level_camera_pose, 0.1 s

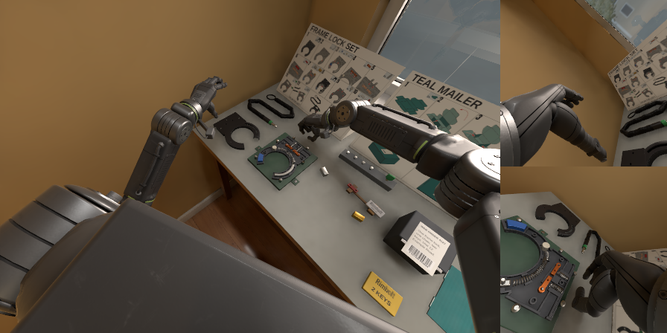R 208 513 459, -1 100 0, -58 -1 82, 8, tips 15 25 90, 15 54 92, 5 36 62, -8 34 56, -18 32 50. L -96 371 483, 28 71 64, -28 70 -65, 81, tips 13 10 103, 18 -89 104, 3 -90 105, -11 -90 102, -24 -88 86. Base. Camera 1368, 0 84 54, 100 0 0
R552628365499600500442499582008t500500500i500500500m500500500r500500500l500500500 L476593371528571564472570435081t500500500i500500500m500500500r500500500l500500500 B500500500

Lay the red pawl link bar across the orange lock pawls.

R552628365499600500442499582027t500483513i498520513r500500499l500500499
